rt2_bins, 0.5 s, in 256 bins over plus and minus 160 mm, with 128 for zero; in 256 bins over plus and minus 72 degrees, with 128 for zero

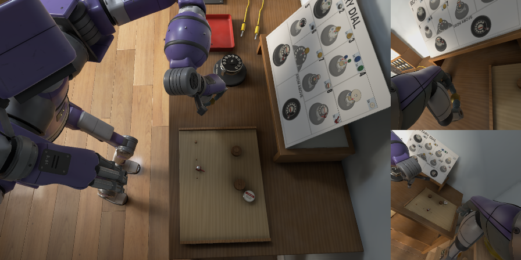R 311 -182 1202, 0 0 -100, 97 25 0, 96, tips 15 -12 123, 21 106 124, 4 106 125, -13 107 122. L 466 182 951, 0 0 -100, -55 -83 0, 8, tips 17 -31 107, 18 -62 108, 6 -44 63, -10 -43 56. Base. Camera 531 -255 1732, -10 39 -92, 95 30 2

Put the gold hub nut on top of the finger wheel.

0 128 128 128 128 128 128 0 128 128 128 128 128 128 128 128 128 128 128 128 135 191 132 127 128 189 255 129 129 128 128 128 128 128 128 128 128 128 128 128 128 128
